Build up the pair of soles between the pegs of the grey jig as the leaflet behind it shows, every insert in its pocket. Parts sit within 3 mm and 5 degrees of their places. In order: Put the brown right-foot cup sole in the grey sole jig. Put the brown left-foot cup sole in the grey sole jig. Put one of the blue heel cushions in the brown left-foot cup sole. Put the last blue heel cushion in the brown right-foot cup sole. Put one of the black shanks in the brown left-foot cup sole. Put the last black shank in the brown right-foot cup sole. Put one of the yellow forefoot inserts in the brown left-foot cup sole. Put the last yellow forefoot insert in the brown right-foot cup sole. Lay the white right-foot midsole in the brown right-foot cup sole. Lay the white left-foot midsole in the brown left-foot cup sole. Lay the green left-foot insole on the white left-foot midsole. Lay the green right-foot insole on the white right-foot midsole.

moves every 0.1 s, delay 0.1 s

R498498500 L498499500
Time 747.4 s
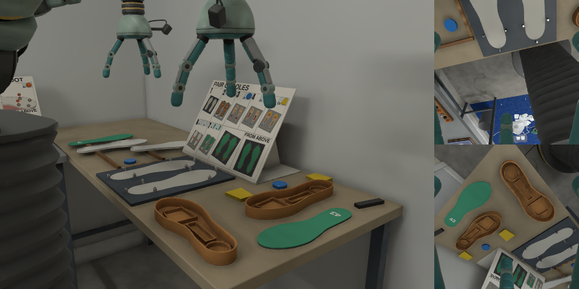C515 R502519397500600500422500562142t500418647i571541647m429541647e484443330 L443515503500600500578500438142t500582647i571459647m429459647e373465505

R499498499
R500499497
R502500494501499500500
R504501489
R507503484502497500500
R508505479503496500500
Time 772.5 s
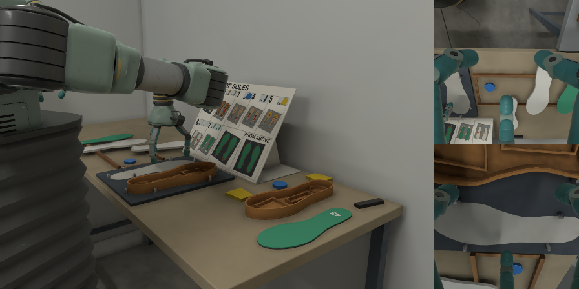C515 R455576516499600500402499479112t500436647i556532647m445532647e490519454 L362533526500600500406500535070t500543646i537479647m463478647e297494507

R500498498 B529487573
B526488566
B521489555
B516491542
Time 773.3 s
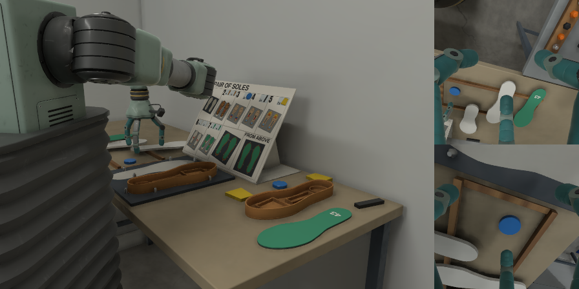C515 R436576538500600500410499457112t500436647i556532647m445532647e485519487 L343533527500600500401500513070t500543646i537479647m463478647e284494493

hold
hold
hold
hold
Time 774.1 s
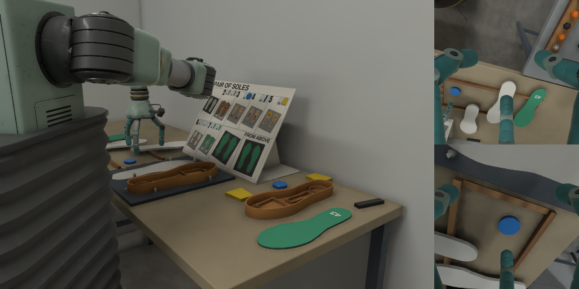C515 R436576538500600500410499457112t500436647i556532647m445532647e485519487 L343533527500600500401500513070t500543646i537479647m463478647e284494493

R537478474500501500500
R550484464500502500500
R559491458500503500500
R562495455500503500500
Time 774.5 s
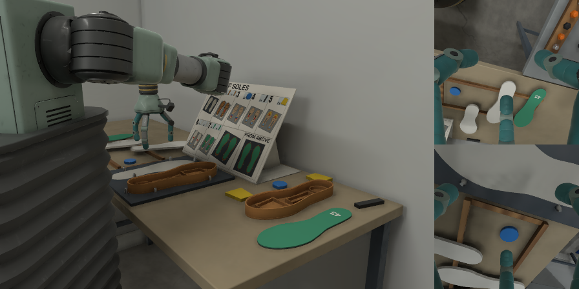C515 R449570529500600500409500458113t500435647i556532647m444532647e500516480 L343533527500600500401500513070t500543646i537479647m463478647e284494493

R563498454500504500500
R563498454499504500500
R563499454499504500500
R563499454499504500500
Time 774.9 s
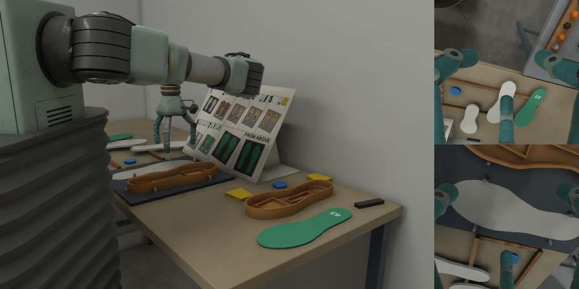C515 R468570515500600500408500462113t500435647i556532647m444532647e518516465 L343533527500600500401500513070t500543646i537479647m463479647e284494493

R563499454499504500500
R564499454500504500500
R564498454500504500500
R563498454500504500500
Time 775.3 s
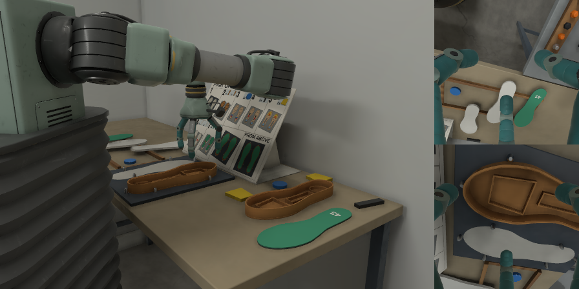C515 R488570501499600500406500466113t500435647i556532647m444532647e531514445 L343533527500600500401500513070t500543646i537479647m463479647e284494493

R563499454499504500500
R563499454500504500500
R563499455500504499500
R563499454500504499500
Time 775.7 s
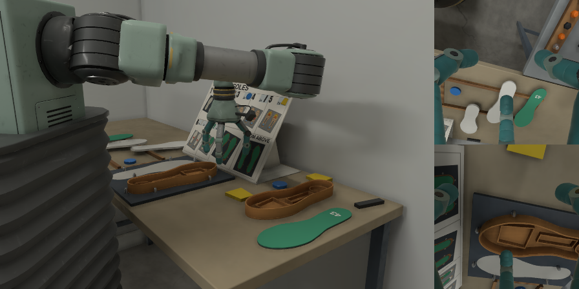C515 R508570487499600500405499470113t500435647i556532647m444532647e539511424 L343533527500600500401500513070t500543646i537479647m463478647e284494493

R562498455500504499500
R562498454499505500500
R563498455500505500500
R563499454
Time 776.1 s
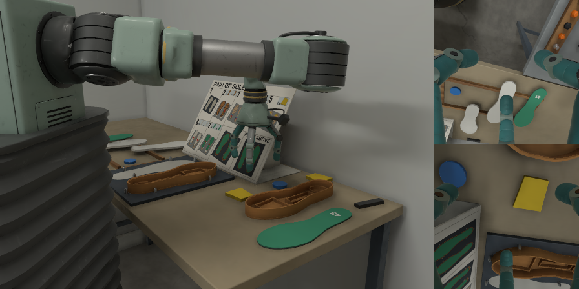C515 R529570472499600500403499475113t500435647i556532647m444532647e542505405 L343533527500600500401500513070t500543646i537479647m463478647e284494493

R562502455500503499500
R558506457
R547514465500502499500
R533520475
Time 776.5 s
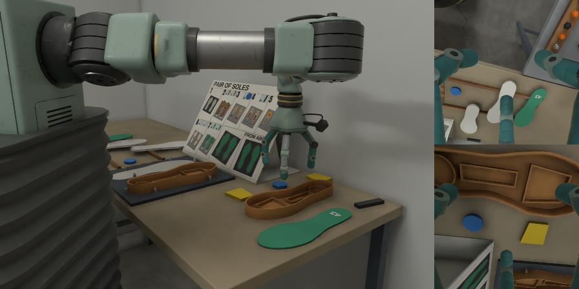C515 R545572460500600500403500477113t500435647i556532647m444532647e541500391 L343533527500600500401500513070t500543646i537479647m463478647e284494493

R519517485
hold
R502503497
hold
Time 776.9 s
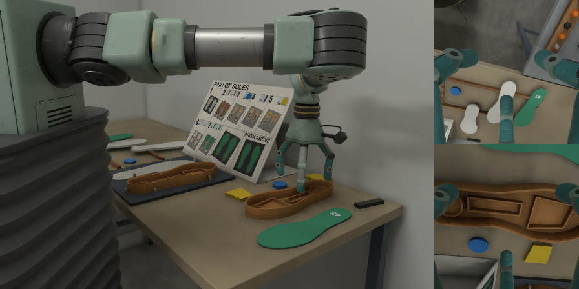C515 R550576457500600500403500478113t500435647i556532647m444532647e541499389 L343533527500600500401500513070t500543646i537479647m463478647e284494494

hold
L499499499
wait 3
R497498500
hold
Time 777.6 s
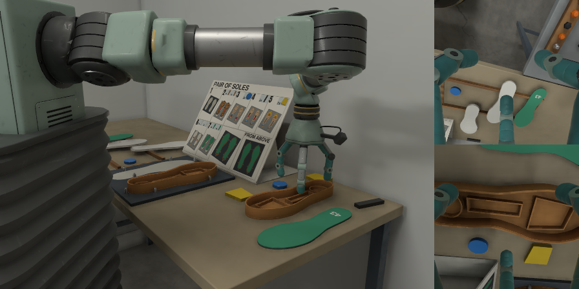C515 R550577457500600500402500478113t500435647i556532647m444532647e541499389 L343533527500600500401500513070t500543646i537479647m463478647e284494494

hold
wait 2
R500505500
R500512500
R500518501
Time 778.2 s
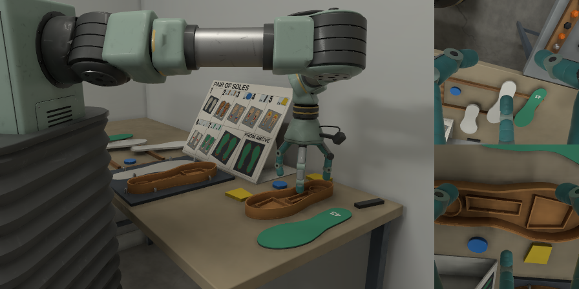C515 R550577457500600500402500478113t500435647i556532647m444532647e541500389 L343533527500600500401500513070t500543646i537479647m463478647e284494494

R501520501
R500520500500500500500
R500519499
R499516499
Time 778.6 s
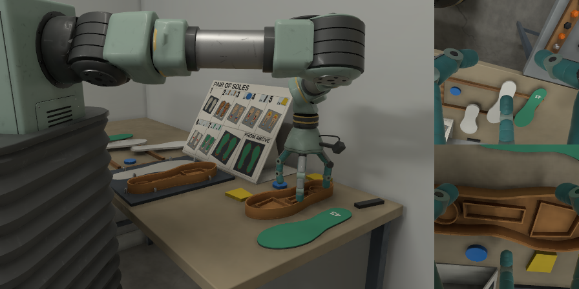C515 R550584457500600500402500478113t500435647i556532647m444532647e541501391 L343533527500600500401500513070t500543646i537479647m463478647e284494494

R499513499
R499508499
hold
hold
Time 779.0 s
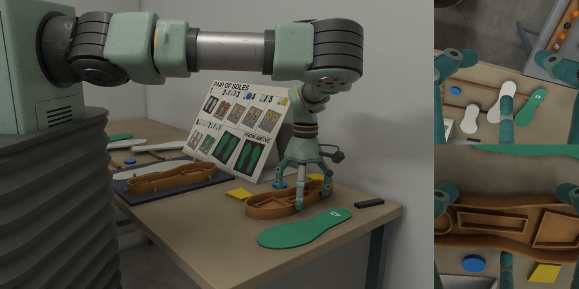C515 R550588457500600500403500478113t500435647i556532647m444532647e542502392 L343533527500600500401500513070t500543646i537479647m463478647e284494494

hold
hold
Rt500509500i492496500m507496500
Rt500512500i489494500m510494500
Rt500511500i489494500m510494500
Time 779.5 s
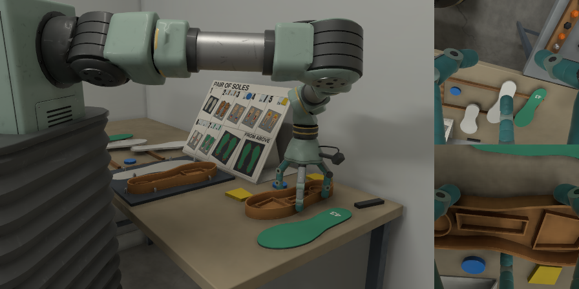C515 R550588457500600500402500478101t500442647i551529647m449529647e542502392 L343533527500600500401500513070t500543646i537479647m463479647e284494494

R499499500i495498500m500501500
Rt500505500i495498500m499501500
Rt500505500
Rt500501500i495498500
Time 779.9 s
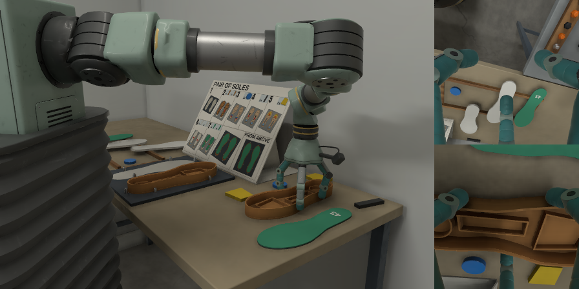C515 R550588457500600500402500478096t500447647i547527646m447530646e542503392 L343533527500600500401500513070t500543646i537479647m463478647e284494494

Rt500501500
hold
Rt500502500
Rt500499500i498500500m502499500
Rt500503500i492496500m508495501
Rt500508499i486493499m514492500
Rt500511499i483491498m517490500
hold
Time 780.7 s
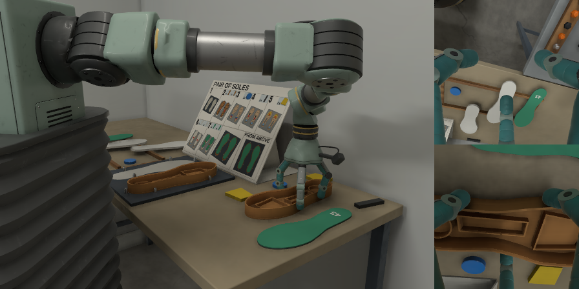C515 R550588457500600500402500478090t500450646i544523647m449529647e542503393 L343533527500600500401500513070t500543646i537479647m463478647e284494494

Rt500511499i484494498m519490499
hold
Rt500507499i488498498m516491499
Rt500503500i492500499m513493500
Rt500501500i495502500m510495500
R499498499t500499500i496503500m509496500
Rt500499500i497503500m507496500
Rt500499500i498504500m507497500
Rt500499500
